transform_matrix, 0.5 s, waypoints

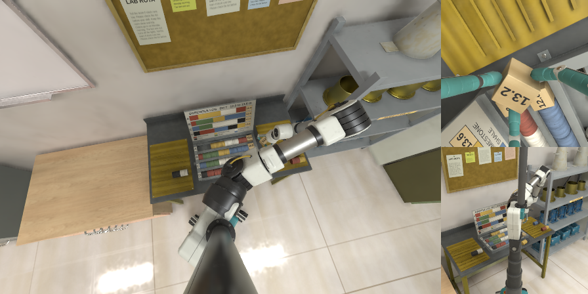R 4 -618 126, 20 -18 -96, 25 96 -12, 43, tips 0 -24 198, 26 14 199, -26 15 199. Base. Head -57 68. Camera -3 -59 1182, 21 -31 -93, -84 -55 -1
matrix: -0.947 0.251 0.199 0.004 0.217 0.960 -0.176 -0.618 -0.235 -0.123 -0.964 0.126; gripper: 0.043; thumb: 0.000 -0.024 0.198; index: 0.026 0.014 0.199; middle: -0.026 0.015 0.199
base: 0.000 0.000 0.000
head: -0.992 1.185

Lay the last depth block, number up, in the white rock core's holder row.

matrix: -0.681 0.695 0.231 -0.002 0.657 0.719 -0.227 -0.513 -0.324 -0.003 -0.946 0.110; gripper: 0.028; thumb: 0.000 -0.019 0.197; index: 0.009 0.010 0.194; middle: -0.009 0.010 0.195
